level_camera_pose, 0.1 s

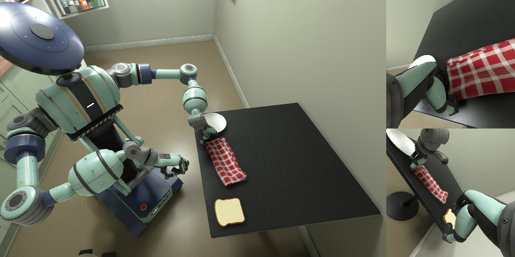R -93 674 352, 24 93 -29, 93 -14 34, 18, tips 17 24 107, 17 70 108, 6 44 75, -10 40 66. L 40 824 622, -17 98 -14, -77 -22 -60, 19, tips 16 -22 106, 17 -69 107, 6 -43 74, -10 -40 66. Camera 826, -4 75 66, 100 5 0
R477669338524593471593486534018t500500500i500500500m500500500r500500500 L510706406483598486423478440019t500500500i500500500m500500500r500500500

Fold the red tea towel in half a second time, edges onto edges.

Rt500500501i499501500r500500499 L510708406493600494421491439018t501498500i500500501m501500500
